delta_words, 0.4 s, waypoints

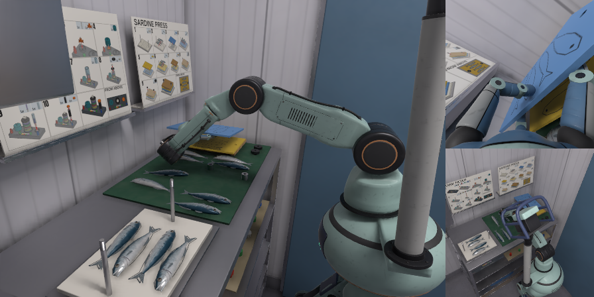R -87 329 1153, 32 -16 93, 5 99 15, 111, tips 0 20 121, 72 46 146, -71 47 145. Base. Camera 1381, 1 36 93, 100 -4 0

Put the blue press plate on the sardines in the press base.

R left 6 up 41 near 16 tipaway 5 tipright 2 close 3t500506492i498491502m501492502 B500500500
